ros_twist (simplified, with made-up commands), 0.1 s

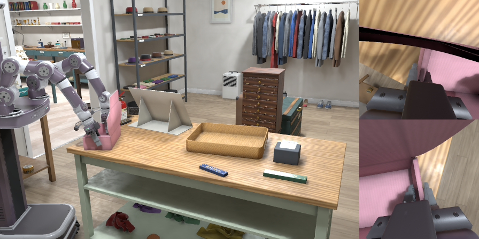R 512 -124 823, 41 -6 -91, -2 -100 6, 25. L 507 118 812, 2 1 -100, -3 -100 -1, 13. Base. Camera 1036 -1931 1514, -3 95 -30, 100 3 -2

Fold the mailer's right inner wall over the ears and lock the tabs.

right_twist: {linear: {x: 0.000, y: 0.000, z: 0.000}, angular: {x: 0.01, y: -0.02, z: 0.02}}
right_gripper: {position: 0.018}
left_twist: {linear: {x: 0.000, y: 0.000, z: 0.000}, angular: {x: 0.00, y: 0.00, z: 0.00}}
left_gripper: {position: 0.000}
cmd_vel: {linear: {x: 0.000, y: 0.000}, angular: {z: 0.00}}
